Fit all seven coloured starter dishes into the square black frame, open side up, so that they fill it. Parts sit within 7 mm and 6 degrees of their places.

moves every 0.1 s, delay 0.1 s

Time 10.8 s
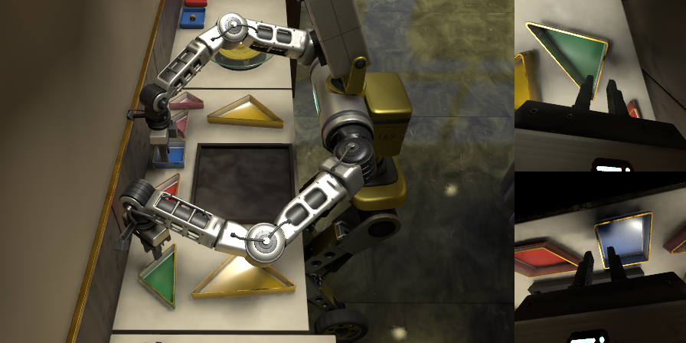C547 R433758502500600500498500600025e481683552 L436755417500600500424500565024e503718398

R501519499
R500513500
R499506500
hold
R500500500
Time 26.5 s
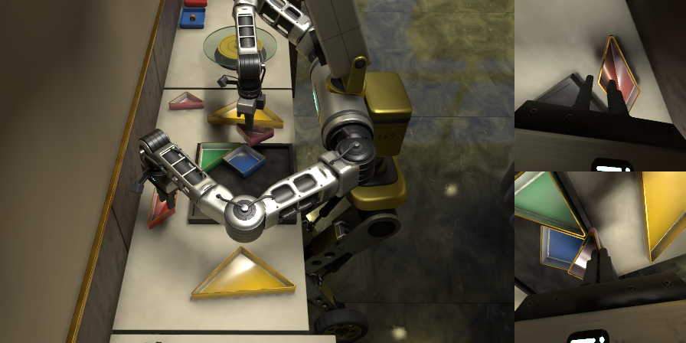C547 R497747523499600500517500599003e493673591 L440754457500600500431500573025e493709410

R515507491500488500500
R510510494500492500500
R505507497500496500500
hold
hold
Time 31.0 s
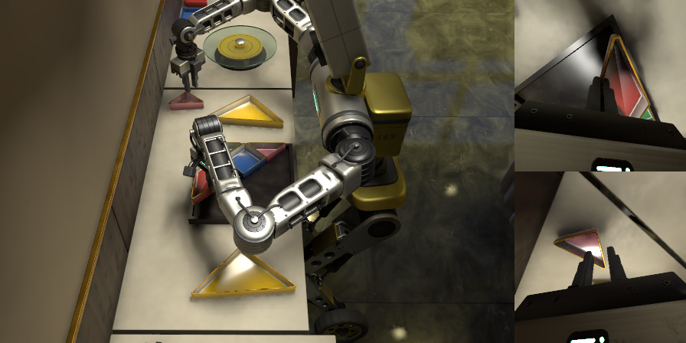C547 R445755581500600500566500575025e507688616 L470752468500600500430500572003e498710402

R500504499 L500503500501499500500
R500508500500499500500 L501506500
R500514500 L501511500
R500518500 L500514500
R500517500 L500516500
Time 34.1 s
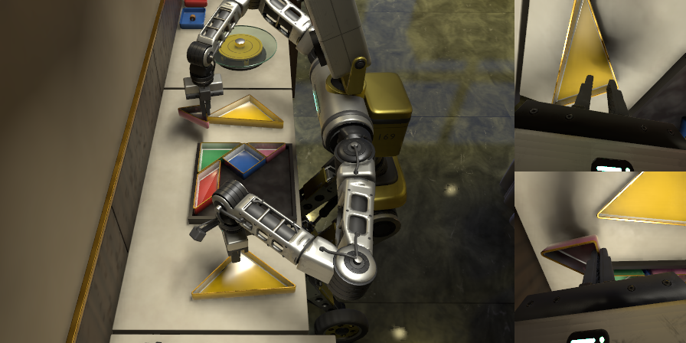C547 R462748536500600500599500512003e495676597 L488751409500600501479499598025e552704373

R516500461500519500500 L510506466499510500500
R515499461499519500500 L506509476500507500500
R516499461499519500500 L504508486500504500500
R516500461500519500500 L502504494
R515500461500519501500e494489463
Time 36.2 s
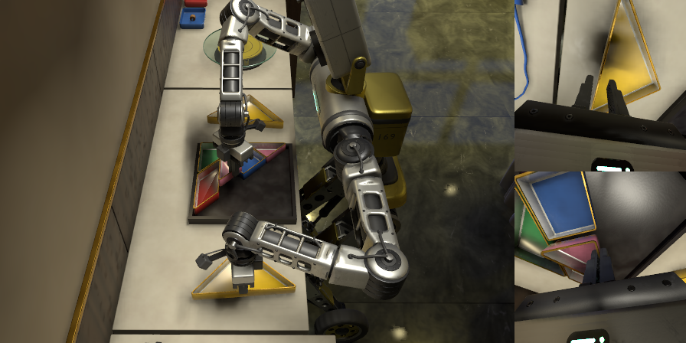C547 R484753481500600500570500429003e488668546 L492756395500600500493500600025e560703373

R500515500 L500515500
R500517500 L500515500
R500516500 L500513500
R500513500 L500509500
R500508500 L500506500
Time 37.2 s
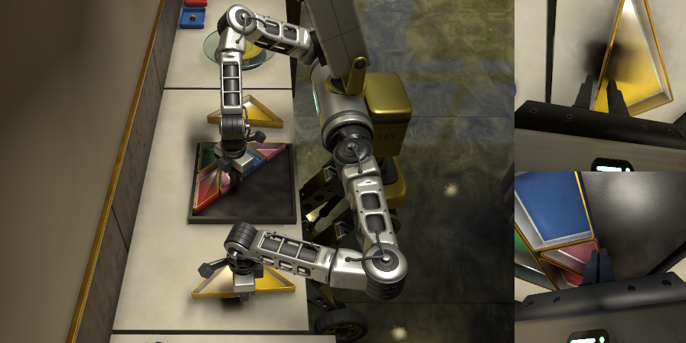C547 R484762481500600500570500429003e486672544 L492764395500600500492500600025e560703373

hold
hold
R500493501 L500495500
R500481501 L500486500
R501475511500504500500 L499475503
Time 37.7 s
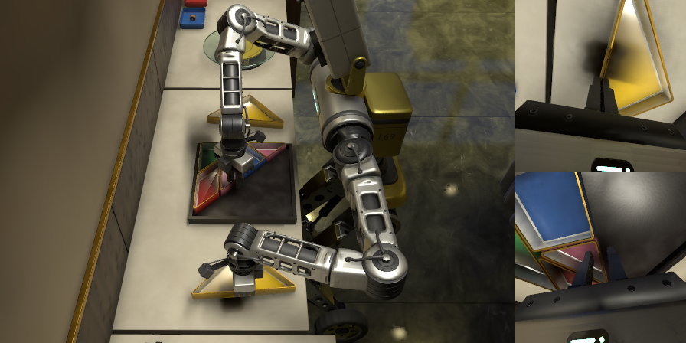C547 R484760481500600500570500429025e487671546 L492763395500600500492500600003e561703373

R502476529500511500500 L499464507
R503483543500516500500 L499465519500501500500
R504491549500518500500e511480542 L498475535500502500500
R504497551500519500500e513483542 L498486545500502500500
R504499551500519500500e514488543 L498493549501502500500
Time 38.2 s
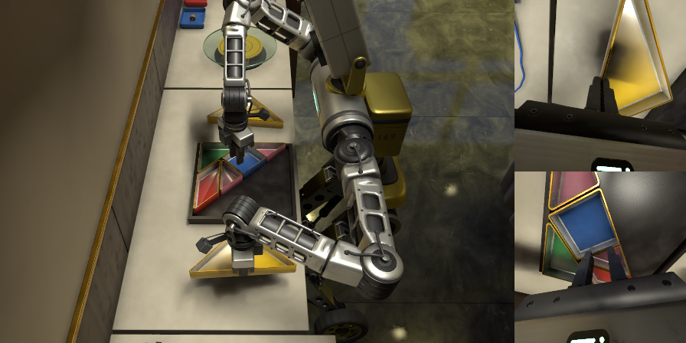C547 R486751500500600499550500414025e492660566 L491748406500600499494501600003e553704373

R504500551501519499500e516492543 L498497550501502500500
R504500551501519499500e519494543 L498499550501502500500
R504500551500519500500e519502549 L498500550501502500500e457503510
R504500552500519500500e518517558 L497499550501502500500e454501514
R504501550501518500500e518530560 L497500548501502500500e455502518
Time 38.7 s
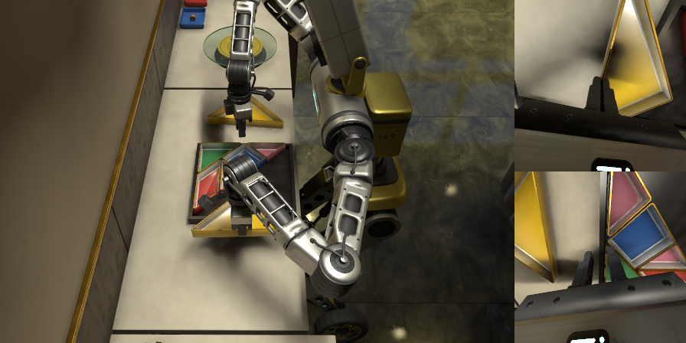C547 R489751528500600499516499401025e502661594 L491747433500600499498501600003e530706378

R504503546501516500500e520538557 L498502544501502500500
R503506538501514500500e519537546 L499505535500502500500
R502509528501511500500e514531531 L499508525
R501509517501506500500e508520517 L499508514
Re503508507 L500504505
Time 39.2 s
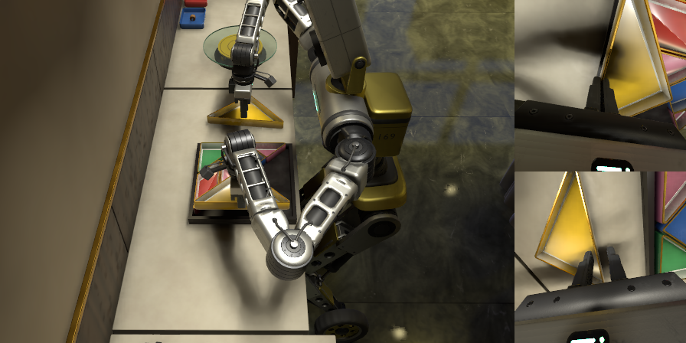C547 R490754549500600500490500401025e512678615 L490750453500600499501501600003e514708387

hold
L500499500501500500500
hold
R499502500500501500500 L500500500
R499506501e498506501 L501504500
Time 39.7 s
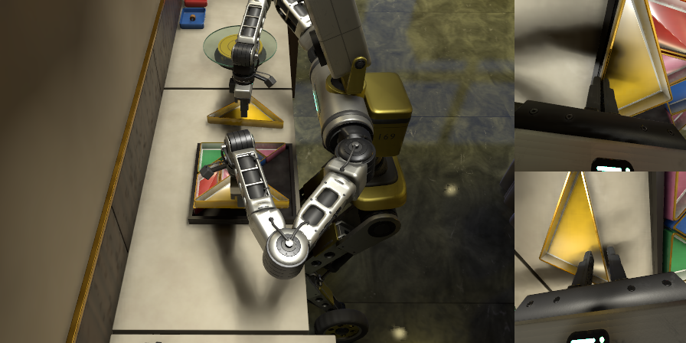C547 R490755550500600500489500401025e511679615 L490751453500600500501500600003e514709387

R500510501e496512502 L500508501
R500514500e495513502 L500512501
R500515500e495511500 L500515501
R500514500e496510501 L500516500
R500511500e496510500 L500513500
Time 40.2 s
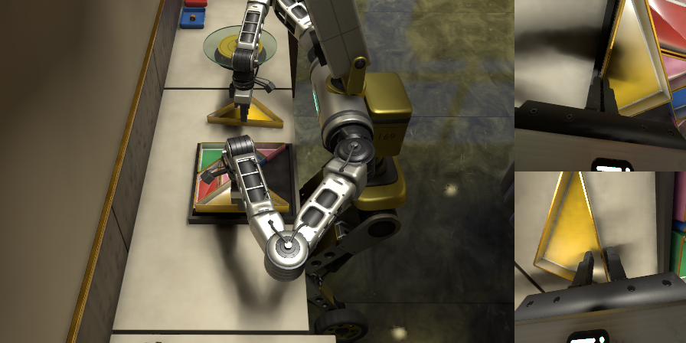C547 R490761550500600500489500401025e509685616 L490757454500600500501500600003e515712387

R500508500e497509500 L500509500
R500504500e499506501 L500505500
hold
hold
R500500500500500500476 L500501500500500500522
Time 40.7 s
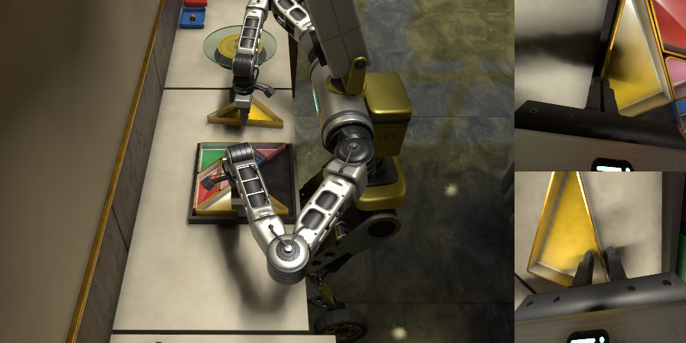C547 R490764550500600500489500401025e508687616 L490761453500600500501500600003e516713386

hold
hold
hold
R500498500 L500498500
R500490500 L500488500
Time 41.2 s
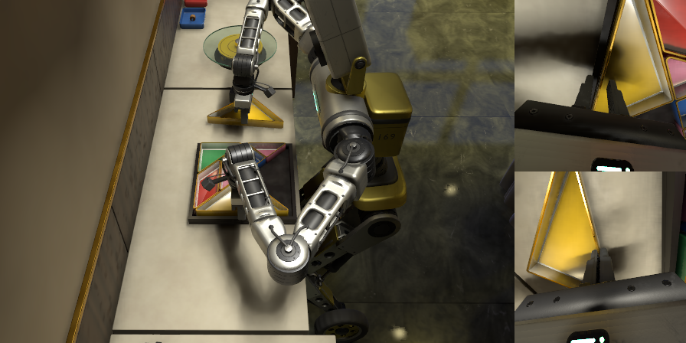C547 R490764550500600500489500401003e508687616 L490761453500600500501500600025e516713386

R500479499 L501476498500501500540
R502467496500497500500 L502467490499501500540
R504461491500493500500 L503462481500500500540
R508470483501488500500 L505464471500499500540
R510483477501484500500 L507470463500500500540
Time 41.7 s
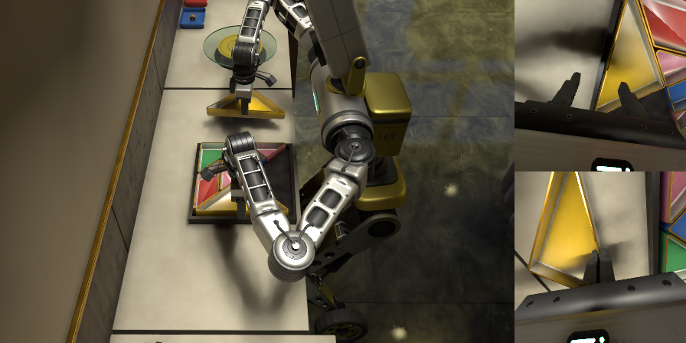C547 R491750547500600499496499400003e509681615 L491745448499600500501500600079e521706382

R511493474500481500500e482485477 L508477457500500499517
R512497474500481500500e482487476 L508482454
R513499474500481500500e481490474 L508488455
R513500474500481500500e481492473 L507492458
R512500475500481500500e483492472 L506496466
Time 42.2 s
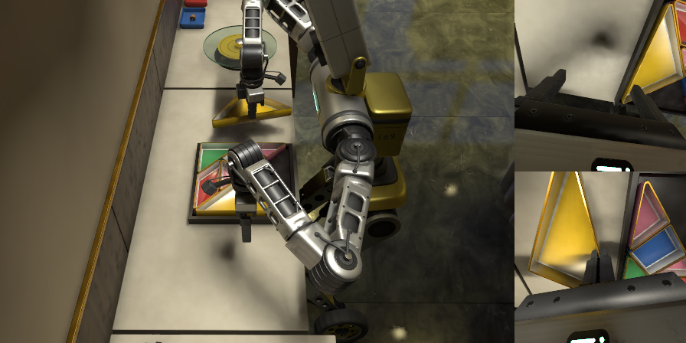C547 R498747533500600500531500405003e499675602 L495735424500600501501499600110e544703374

R512499475500482500500 L505499474
R512499475500482500500 L503499486
R513499475500481500500
R513499476500481500500
R513499476500482500500
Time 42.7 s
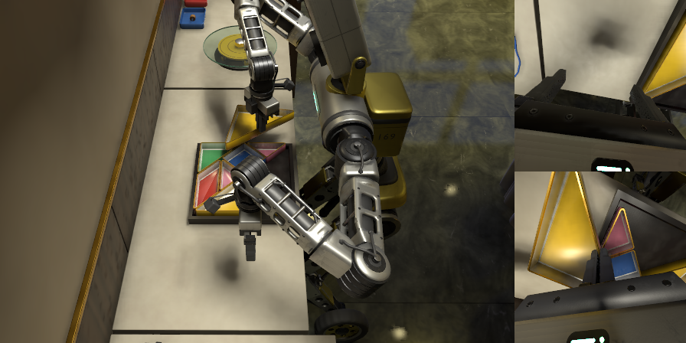C547 R505747519500600500563500422003e491672586 L497734415500600500501500600110e550703373

R513500475500482500500
R513499475500481500500
R513499476501481500500
R513499476500481500500
R514499476500481500500
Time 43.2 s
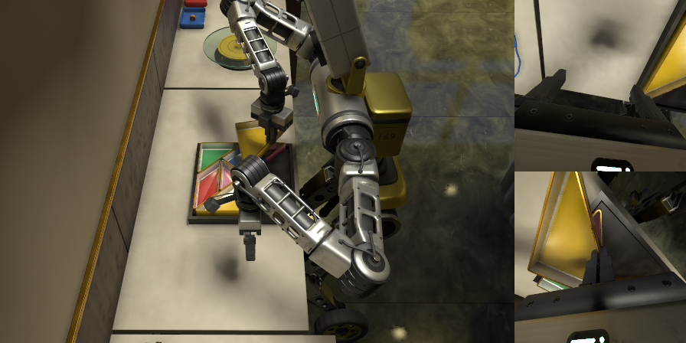C547 R512747505500600500586500449003e485672568 L496734415500600500501500600110e550703373

R514499477500482501500e499498468
R514499477500482501500e500498469
R514499477500482500500e500501470
R513501478500483500500e501503472
R512503480500484500500e501504474
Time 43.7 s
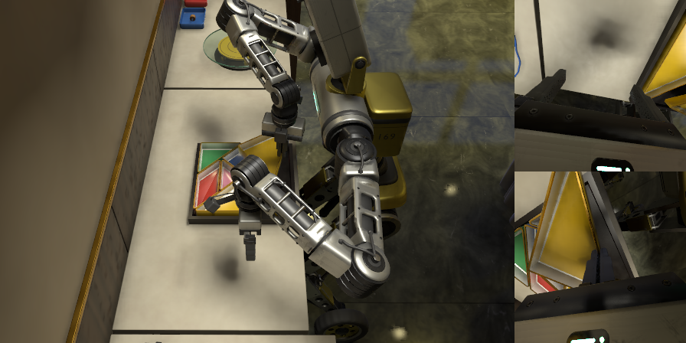C547 R520747492500600500598500482003e485673551 L496734415500600500501500600110e550703373

R509506485500487500500
R506509490499492501500
R503507495500496501500 L500501500
R501502498500499500500
R500499500
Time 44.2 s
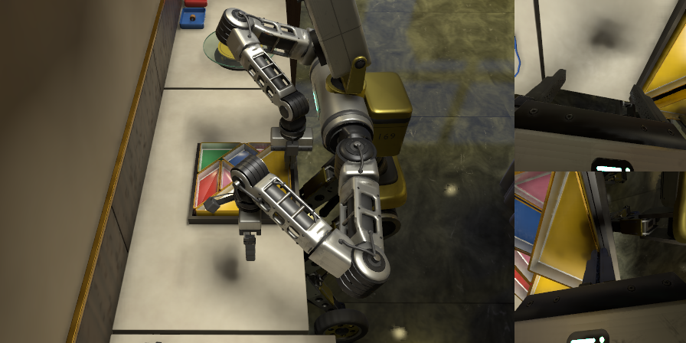C547 R523751486500600500600500500003e485675544 L496734415500600500501500600110e550702373

hold
R500499500500500501500
hold
R500500500
R500503499
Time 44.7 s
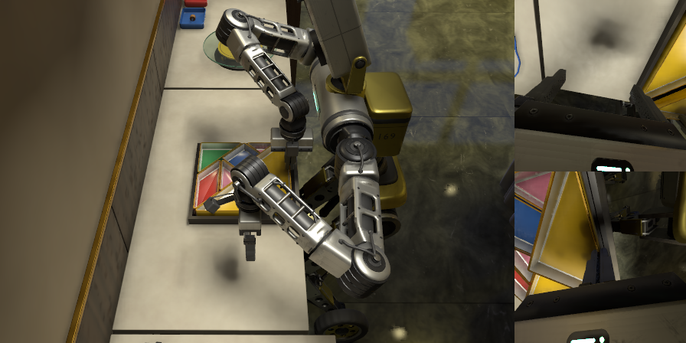C547 R523751486500600500600500499003e485675544 L496734415500600500501500600110e550702373

R500508499
R500513499
R500515500
R500516500
R500514500
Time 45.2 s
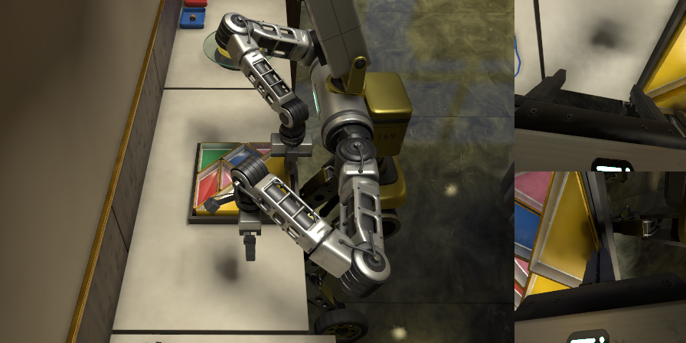C547 R523757486500600500600500499003e484678541 L496734415500600500501500600110e550702373

R500509500
R500505500500500500522
hold
hold
hold
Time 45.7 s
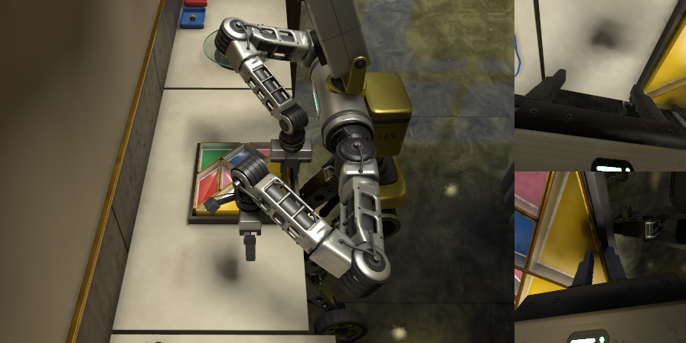C547 R523761486500600500600500499025e484680540 L496734415500600500501500600110e550702373

R500495501
R500485501
R499474503500500500540
R497466508500500500540
R494464516500500500540
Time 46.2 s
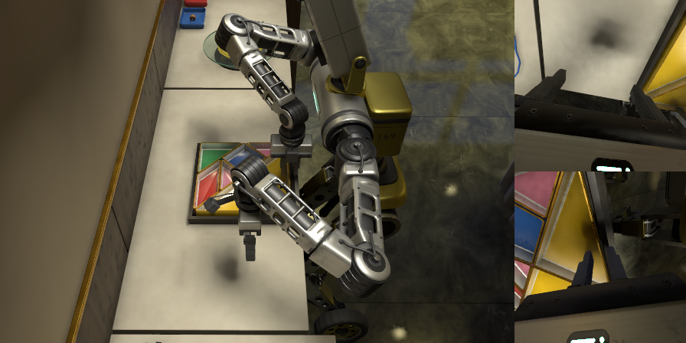C547 R523753487500600500600500499054e485675545 L496734415500600500501500600110e550702373

R490466525500500500540
R488471532500500500531
R486477537
R486483538501500500500
R487489536
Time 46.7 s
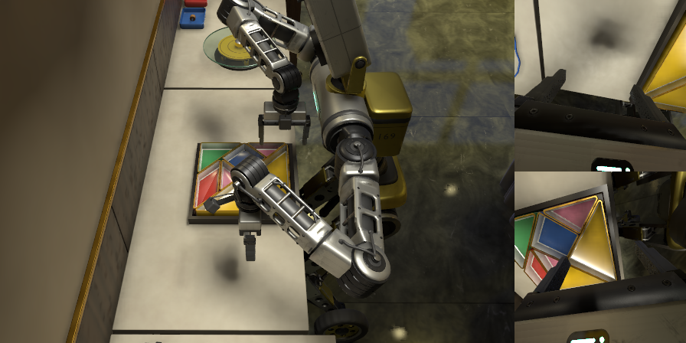C547 R517737503500600499600500499110e486671570 L496734415500600500501500600110e550702373

R488494531
R490497525
R494499517
R498500507
hold
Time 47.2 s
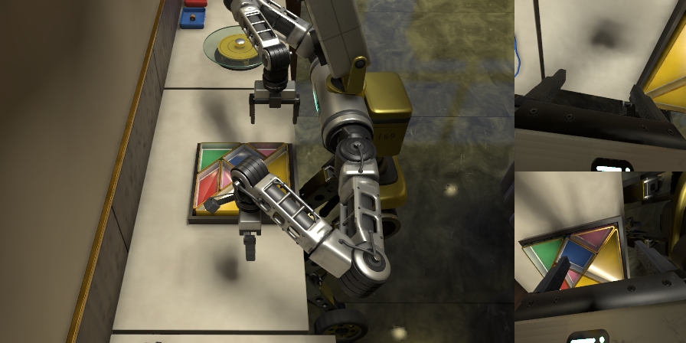C547 R512734517500600500600500499110e489674585 L496734415500600500501500600110e550702373

hold
hold
hold
hold
hold
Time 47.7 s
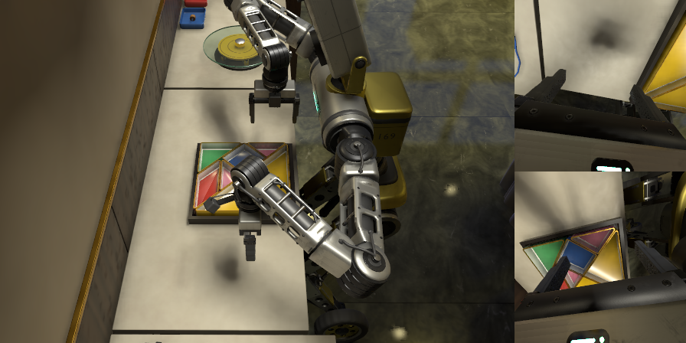C547 R512734516500600500600500499110e489674585 L496734415500600500501500600110e550702373

hold
hold
hold
hold
hold
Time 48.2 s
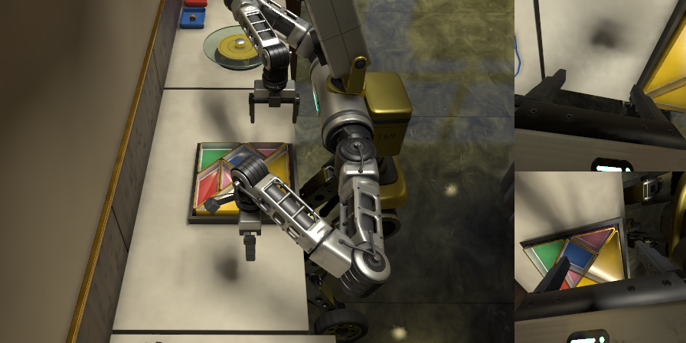C547 R512734516500600500600500499110e489674585 L496734415500600500501500600110e550702373

done
